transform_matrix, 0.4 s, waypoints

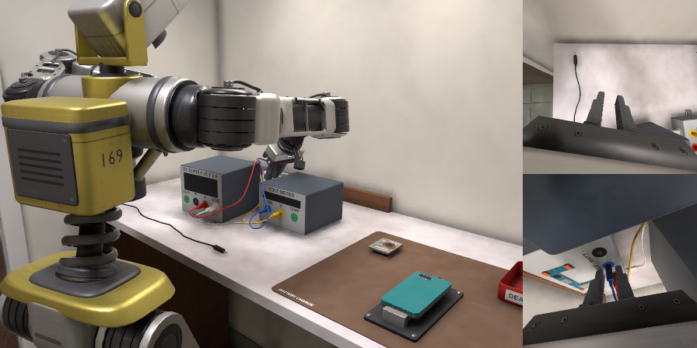R 624 -45 76, 24 51 -83, -90 45 2, 21. L 450 233 160, 28 41 -87, 82 -57 0, 21. Base. Camera -564 -571 435, 87 41 -26, 43 -90 0
right matrix: -0.378 -0.895 0.236 0.624 -0.737 0.445 0.509 -0.045 -0.560 0.018 -0.828 0.076; gripper: 0.021
left matrix: 0.491 0.825 0.281 0.450 0.714 -0.565 0.413 0.233 0.499 -0.002 -0.866 0.160; gripper: 0.021
base: 0.000 0.000 0.000

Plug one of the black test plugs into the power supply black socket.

right matrix: -0.379 -0.895 0.235 0.620 -0.737 0.446 0.508 -0.057 -0.560 0.019 -0.828 0.082
left matrix: 0.491 0.825 0.280 0.450 0.714 -0.565 0.413 0.233 0.499 -0.002 -0.867 0.159
